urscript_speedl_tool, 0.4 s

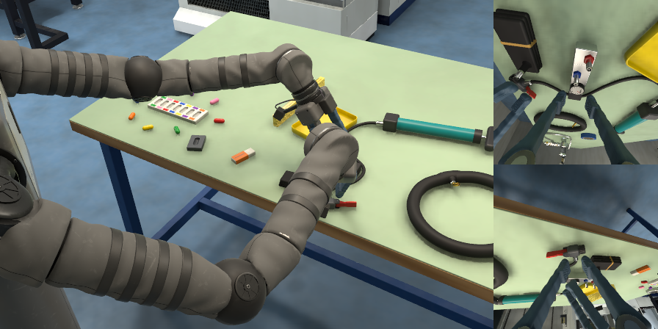R 114 871 977, 5 85 52, -99 -1 12, 25. L 160 866 1093, 47 84 -26, 49 0 87, 41. Camera 915, -5 63 78, 100 8 0

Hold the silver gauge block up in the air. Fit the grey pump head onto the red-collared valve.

speedl(in_tool([-0.001, 0.000, 0.057, 0.01, 0.00, 0.02]), a=5) # right
rq_move(204) # right
speedl(in_tool([0.000, -0.003, 0.061, 0.00, 0.00, 0.00]), a=5) # left
rq_move(170) # left
